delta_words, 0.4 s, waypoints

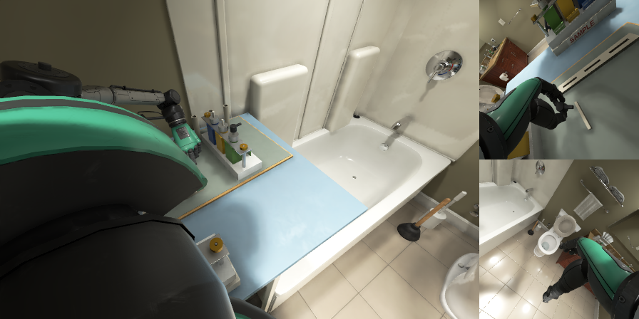R 584 42 -139, 0 100 0, 76 0 65, 96, tips 15 -12 123, 21 106 124, 4 106 125, -13 107 122, -28 104 102. L -196 480 495, 0 100 0, -54 0 84, 16, tips 15 -31 124, 24 -63 125, 6 -62 125, -10 -42 57, -22 -41 52. Base. Head 50 42. Camera 554, -2 69 73, 100 3 0

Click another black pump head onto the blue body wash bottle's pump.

R right 0 L right 8 up 31 away 14 ccw 18 close 15t501491498i499505499m500505498r499499499l500500500 B500500500 E500499
